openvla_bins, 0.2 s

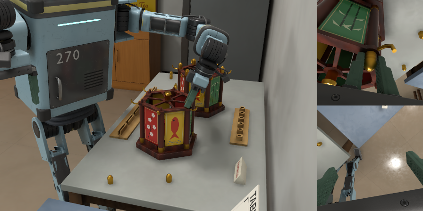R -346 0 763, 0 91 41, -72 28 -63, 110. L 106 -10 1168, -37 83 41, -10 41 -91, 19. Base. Camera 690, 0 -91 -42

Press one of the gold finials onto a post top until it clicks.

128 128 128 128 128 128 255 128 124 126 128 128 128 0 128 128 128
